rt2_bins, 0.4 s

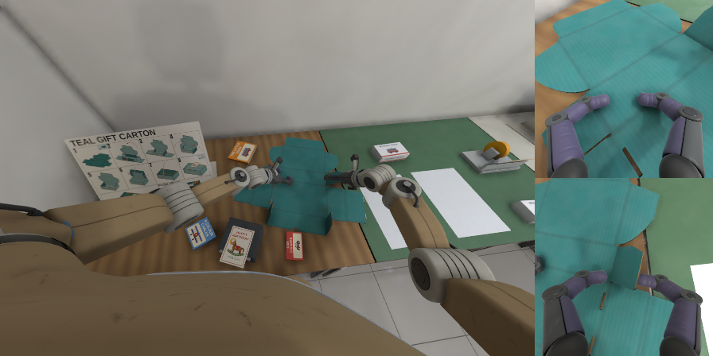R 569 -159 37, 50 29 -82, 25 -95 -18, 38, tips 0 -31 130, 0 24 127. L 568 53 5, 65 -42 -63, -53 -84 1, 37, tips 0 27 130, 0 -27 130. Base. Head 14 55. Camera 82 15 658, 56 14 -82, 24 -97 0

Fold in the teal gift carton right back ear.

0 124 152 144 131 122 141 204 128 129 128 128 129 130 128 128 128 128 128 128 150 128 128 128 128 127 128 128 128 128 128 128
